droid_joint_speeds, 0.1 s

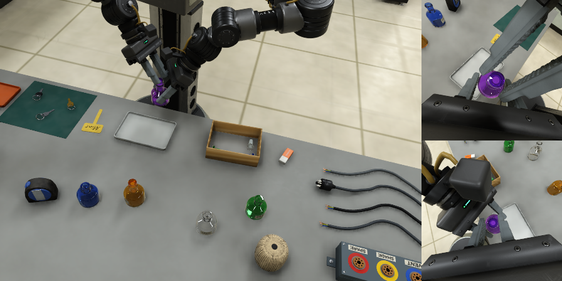R joints 88 -17 -78 75 -67 -7 -90, 453 269 982, 3 57 -82, 100 -4 1, 28. L joints 95 71 -106 134 -41 -12 -85, 456 269 922, 41 -49 -77, -77 -64 0, 54. Torso joints 692. Camera 1121 701 1613, -62 -23 -75, -43 90 8

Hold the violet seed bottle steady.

[0.07, -0.02, 0.04, -0.06, -0.03, 0.06, 0.00, 0.75, 0.00, -0.01, 0.00, 0.00, 0.00, 0.00, 0.00, 0.60, 0.000]
